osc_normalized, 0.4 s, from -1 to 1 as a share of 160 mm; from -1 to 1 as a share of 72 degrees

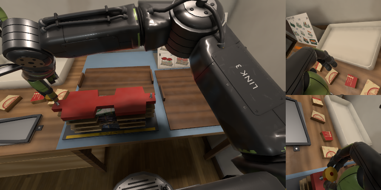R 405 233 192, 0 0 -100, 71 70 0, 23, tips 15 27 124, 24 66 125, 6 65 125, -11 43 56, -22 42 51. L 562 331 311, 1 -1 -100, -69 -72 0, 59, tips 15 -10 124, 24 -83 126, 7 -84 126, -10 -40 66, -22 -39 60. Base. Head -10 49. Camera 99 -11 494, 64 -12 -76, -18 -98 0

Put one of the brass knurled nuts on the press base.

[-0.002, -0.005, -0.065, -0.002, -0.005, 0.000, 0.83, 0.000, 0.000, 0.000, 0.000, 0.000, 0.000, 0.000, 0.000, 0.000, 0.000, 0.000, 0.000, 0.000, 0.000, 0.000, 0.000, 0.000, 0.000, 0.000, 0.000, 0.000, -0.22, 0.000, 0.000, 0.000, 0.000, 0.000, 0.000, 0.000, 0.000, 0.000, 0.000, 0.000, 0.000, 0.000, 0.000, 0.000, 0.000, 0.000, 0.000, 0.000, 0.000]
